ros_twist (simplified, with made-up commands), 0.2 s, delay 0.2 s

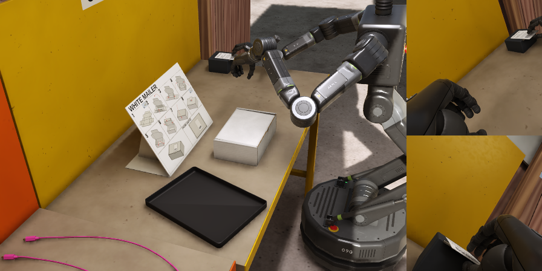R 718 -250 880, 87 -1 -50, 50 0 87, 15, tips 15 32 124, 21 61 126, 4 62 125, -13 63 122, -27 65 109. L 518 191 991, 10 -22 -97, -93 33 -17, 26, tips 15 -26 125, 21 -67 126, 4 -67 125, -13 -68 122, -27 -69 109. Base. Camera -65 1925 1810, 36 -78 -52, -92 -39 -5

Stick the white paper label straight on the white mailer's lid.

right_twist: {linear: {x: 0.000, y: 0.000, z: 0.000}, angular: {x: 0.00, y: 0.00, z: 0.00}}
right_gripper: {position: 0.000}
right_thumb: {thumb_x: -0.005, thumb_y: 0.018, thumb_z: 0.000}
right_index: {index_x: 0.000, index_y: -0.021, index_z: 0.001}
right_middle: {middle_x: 0.000, middle_y: -0.016, middle_z: 0.000}
right_ring: {ring_x: 0.000, ring_y: -0.016, ring_z: 0.000}
right_little: {little_x: 0.000, little_y: -0.014, little_z: 0.000}
left_twist: {linear: {x: 0.000, y: 0.000, z: 0.000}, angular: {x: 0.00, y: 0.00, z: 0.00}}
left_gripper: {position: 0.026}
left_thumb: {thumb_x: 0.000, thumb_y: 0.000, thumb_z: 0.000}
left_index: {index_x: 0.000, index_y: 0.000, index_z: 0.000}
left_middle: {middle_x: 0.000, middle_y: 0.000, middle_z: 0.000}
left_ring: {ring_x: 0.000, ring_y: 0.000, ring_z: 0.000}
left_little: {little_x: 0.000, little_y: 0.000, little_z: 0.000}
cmd_vel: {linear: {x: 0.000, y: 0.000}, angular: {z: 0.00}}
